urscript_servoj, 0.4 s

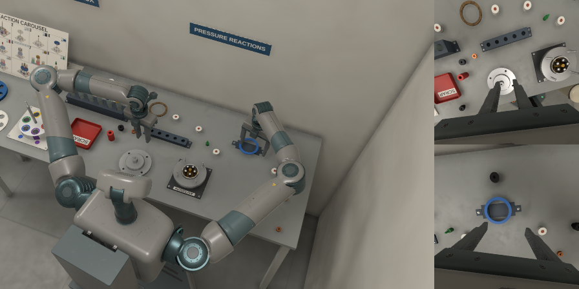R joints 103 28 -107 76 -76 83 -129, 711 -196 82, -2 0 -100, -10 -100 0, 106. L joints 122 48 -105 127 112 -85 75, 457 219 180, 0 -1 -100, -1 -100 1, 36. Torso joints 586. Base. Camera -333 -439 1623, 52 21 -83, 46 -89 6
servoj([1.7937, 0.4917, -1.8591, 1.3320, -1.3217, 1.4534, -2.2470]) # right
rq_move(44) # right
servoj([2.1341, 0.8391, -1.8411, 2.2175, 1.9619, -1.4753, 1.3040]) # left
rq_move(184) # left
set_torso([0.586])
set_base([0.000, 0.000, 0.0000])

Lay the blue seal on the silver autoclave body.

servoj([1.7218, 0.3660, -1.8577, 1.1257, -1.3410, 1.4235, -2.2999]) # right
servoj([2.1684, 1.0368, -1.8418, 2.1502, 1.9509, -1.6224, 0.8933]) # left
set_base([0.000, 0.000, -0.0001])
